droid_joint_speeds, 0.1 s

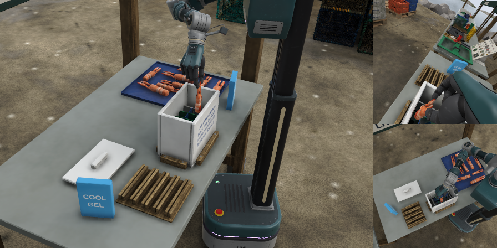R joints 64 11 -88 122 50 -66 46, 274 213 322, -20 8 -98, 37 93 0, 10, tips 15 30 125, 15 65 125, 6 44 69, -10 41 61, -21 40 56. Torso joints 833. Base. Camera 316 1521 1063, 0 -81 -58, -100 -3 4

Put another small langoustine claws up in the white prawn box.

[-0.22, 0.03, -0.25, -0.19, -0.31, 0.26, -0.07, 1.00, 0.000, 0.000, 0.000, 0.000, 0.000, 0.000, 0.000, 0.000, 0.000, 0.000, 0.000, 0.000, 0.000, 0.000, 0.000, 0.000, 0.000, 0.000, 0.00]
